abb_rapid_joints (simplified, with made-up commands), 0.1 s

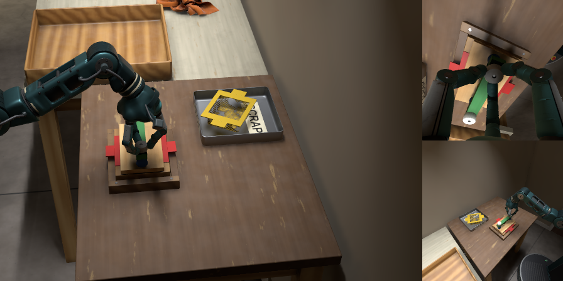R joints 23 17 99 -11 -78 -164, 490 -196 118, 0 0 -100, -77 64 0, 24, tips 0 -19 152, 20 12 151, -16 9 152. Torso joints 796. Base. Camera -142 -1124 1061, 52 56 -64, 75 -66 2
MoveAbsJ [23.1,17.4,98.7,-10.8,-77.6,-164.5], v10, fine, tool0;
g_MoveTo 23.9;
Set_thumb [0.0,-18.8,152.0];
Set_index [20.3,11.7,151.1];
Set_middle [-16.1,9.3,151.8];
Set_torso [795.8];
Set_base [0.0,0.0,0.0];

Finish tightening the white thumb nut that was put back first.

MoveAbsJ [21.9,18.0,98.0,-15.9,-79.1,-157.1], v300, fine, tool0;
g_MoveTo 8.9;
Set_thumb [0.0,-2.3,144.5];
Set_index [3.8,2.2,142.6];
Set_middle [1.9,-1.2,141.2];
